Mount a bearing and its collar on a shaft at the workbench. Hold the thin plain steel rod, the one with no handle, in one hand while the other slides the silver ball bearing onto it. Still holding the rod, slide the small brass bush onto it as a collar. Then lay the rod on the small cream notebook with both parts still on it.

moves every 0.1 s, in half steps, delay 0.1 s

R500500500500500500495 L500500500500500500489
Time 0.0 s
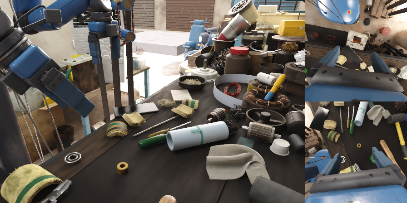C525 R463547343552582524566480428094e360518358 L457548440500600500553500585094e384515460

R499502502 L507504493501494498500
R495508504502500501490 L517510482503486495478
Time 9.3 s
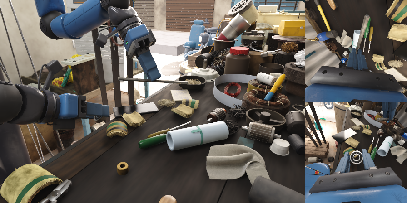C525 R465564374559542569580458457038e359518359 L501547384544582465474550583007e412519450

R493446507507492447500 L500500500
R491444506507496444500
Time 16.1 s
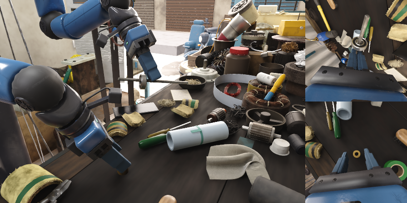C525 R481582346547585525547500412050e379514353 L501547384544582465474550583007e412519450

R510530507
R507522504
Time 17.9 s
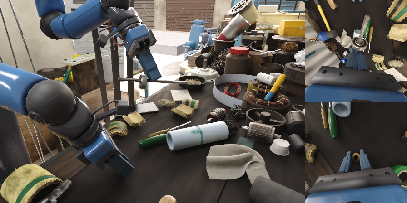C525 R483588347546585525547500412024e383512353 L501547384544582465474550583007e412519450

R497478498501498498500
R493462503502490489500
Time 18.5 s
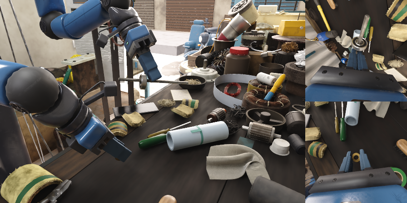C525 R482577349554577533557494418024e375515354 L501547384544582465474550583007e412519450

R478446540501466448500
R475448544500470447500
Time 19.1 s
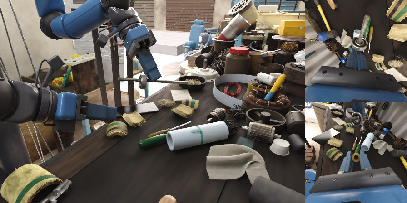C525 R474559362574539555567455441024e358518359 L501547384544582465474550583007e412519450

R472448541496484442500
R474446543496488442500
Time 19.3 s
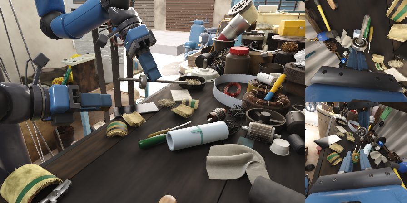C525 R471553367577524559559440447024e354519360 L501547384544582465474550583007e412519450

R479450541495492443500
R499460538496496449500
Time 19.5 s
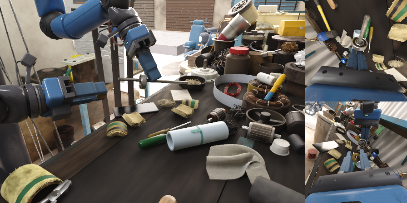C525 R468547371578508563547427451024e351519362 L501547384544582465474550583007e412519450

R516474533498498457500
R523488520497498476500
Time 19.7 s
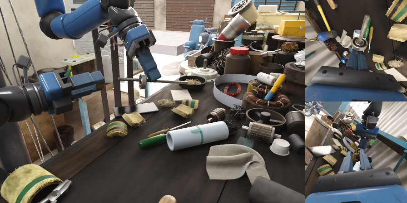C525 R468543376577493564532418453024e351519362 L501547384544582465474550583007e412519450

R519496508
R509500504
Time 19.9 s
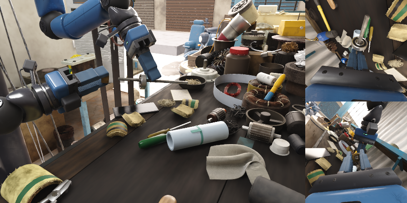C525 R470541378575486564524415454024e355519361 L501547384544582465474550583007e412519450

R502500501
hold
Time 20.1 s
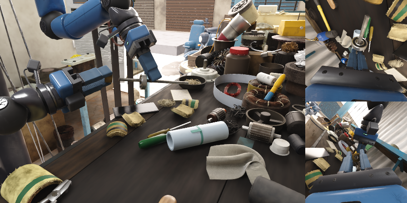C525 R472542379575486565524414454024e356519360 L501547384544582465474550583007e412519450

hold
hold
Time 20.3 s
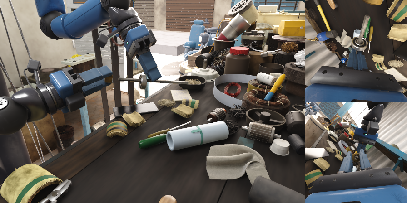C525 R472542379575486565524414454024e356519360 L501547384544582465474550583007e412519450

R502502501
R506504502501500498500
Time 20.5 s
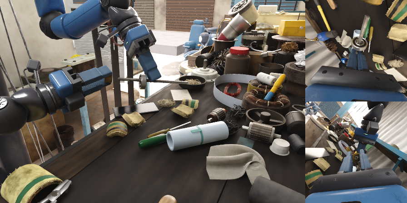C525 R472541379575486565524414454024e356519360 L501547384544582465474550583007e412519450

R511504502501502498500
R514504505
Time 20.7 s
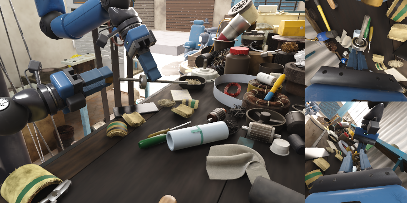C525 R472542379575486564523414454024e357518360 L501547384544582465474550583007e412519450

R517502507
R517502504
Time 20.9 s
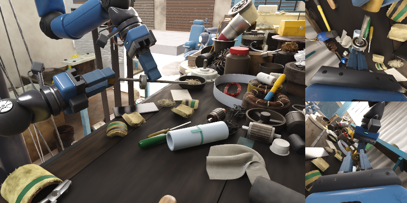C525 R474543379576485564523414453024e359518360 L501547384544582465474550583007e412519450

R512502503
R509500501
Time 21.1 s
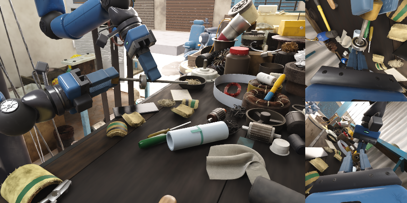C525 R476543380576485564523414454024e361518359 L501547384544582465474550583007e412519450

hold
hold
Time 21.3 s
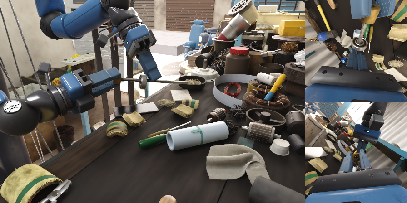C525 R477543380576485564523414453024e362518359 L501547384544582465474550583007e412519450

hold
hold
R508502503
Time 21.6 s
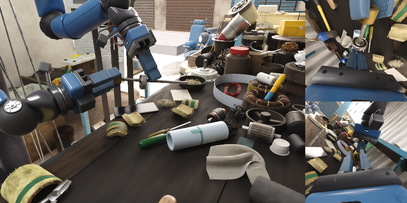C525 R477543380576485564523414454024e362518359 L501547384544582465474550583007e412519450

R517504507499500502500
R530504509
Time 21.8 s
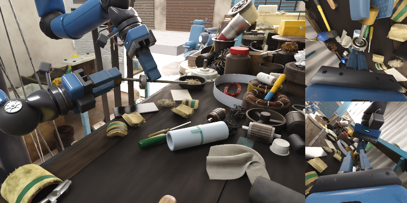C525 R478543380576485564523414453024e363518359 L501547384544582465474550583007e412519450

R539506510
R539506510
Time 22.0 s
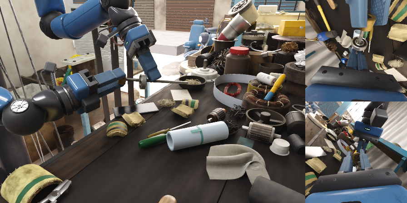C525 R481544381576486564523414454024e366517359 L501547384544582465474550583007e412519450

R533504508
R523502506
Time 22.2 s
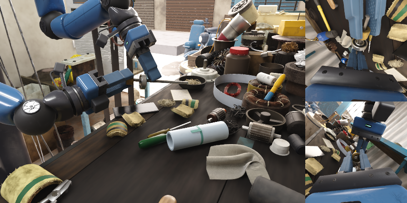C525 R485544382576486564523414454024e371516358 L501547384544582465474550583007e412519450

R511502502
R502500501
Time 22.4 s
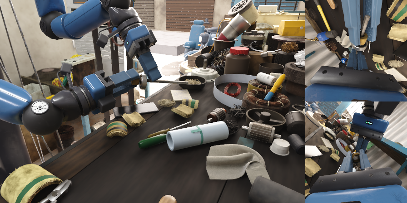C525 R488545383576486564523414454024e374516358 L501547384544582465474550583007e412519450

hold
hold
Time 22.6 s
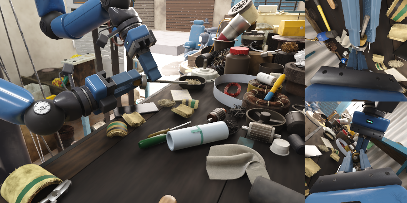C525 R489545383576486564523414454024e375515358 L501547384544582465474550583007e412519450

R500500500
hold
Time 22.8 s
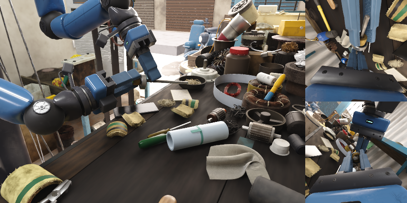C525 R489545383576486564523414454024e374515358 L501547384544582465474550583007e412519450

R500500500500500500519
hold
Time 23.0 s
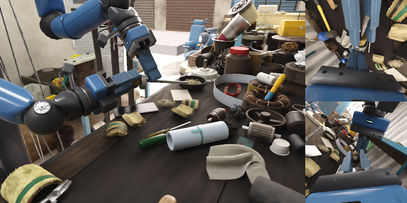C525 R489545383576486564523414454024e375515358 L501547384544582465474550583007e412519450

hold
hold
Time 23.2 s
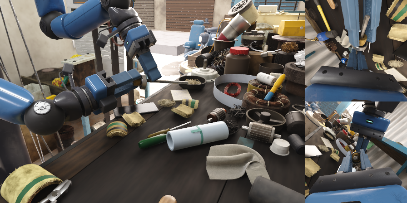C525 R489545383576486564524414454034e375515358 L501547384544582465474550583007e412519450

hold
hold
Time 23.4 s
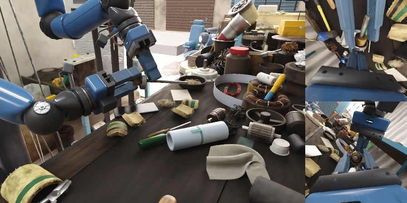C525 R489545383576486564524414454043e375515358 L501547384544582465474550583007e412519450

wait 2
R496500495
R490502486
R482508473
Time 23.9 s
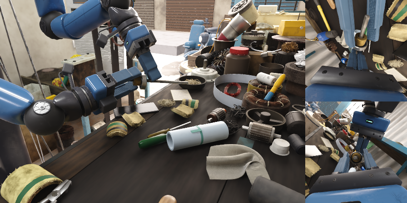C525 R488545382576486564524414454043e374515358 L501547384544582465474550583007e412519450

R474514460
R463518448
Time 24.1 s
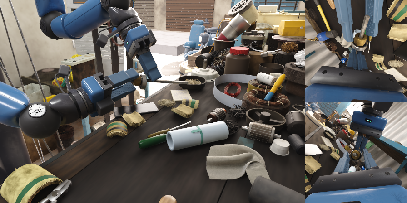C525 R487546380576486564523414454043e373516357 L501547384544582465474550583007e412519450

R453516441 L499500502
R438502441 L504504515503508502500
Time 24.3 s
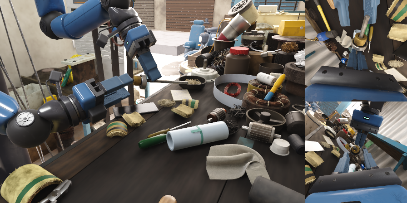C525 R483548374576486564524414454043e371516356 L501547384544582465474550583007e412519450

R427488448 L510508531509516504500
R426476460 L520518560519528503500
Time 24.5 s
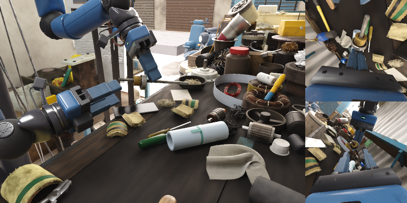C525 R476549367576487564524414454043e367517355 L502548385543583464476548584007e413519450

R432470468 L528526587528540505500
R451476479 L534530600531546504500
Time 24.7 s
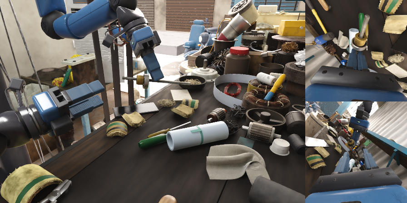C525 R467546362576487564524414454043e359518357 L504550391538586466484542589007e414518450

R472484488 L536530600530548501500
R489492495 L538530598531548497500
